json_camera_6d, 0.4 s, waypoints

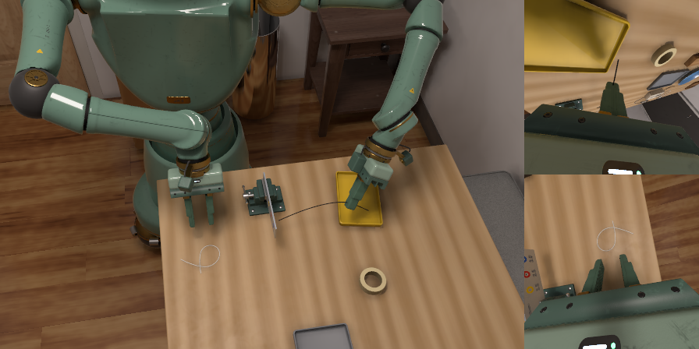R -132 98 1139, 6 89 46, -99 12 -11, 30. L 199 64 1167, -37 85 37, 17 45 -87, 0. Camera 1808, 2 -59 -81
{"right": {"position": [-0.132, 0.098, 1.139], "rotation": [0.157, 0.445, -0.882, -0.986, 0.125, -0.112], "gripper": 0.030}, "left": {"position": [0.199, 0.064, 1.167], "rotation": [0.913, 0.261, 0.315, 0.171, 0.455, -0.874], "gripper": 0.000}}

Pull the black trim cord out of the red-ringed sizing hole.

{"right": {"position": [-0.132, 0.098, 1.139], "rotation": [0.157, 0.445, -0.882, -0.986, 0.124, -0.113], "gripper": 0.030}, "left": {"position": [0.200, 0.064, 1.168], "rotation": [0.913, 0.261, 0.313, 0.169, 0.456, -0.874], "gripper": 0.000}}
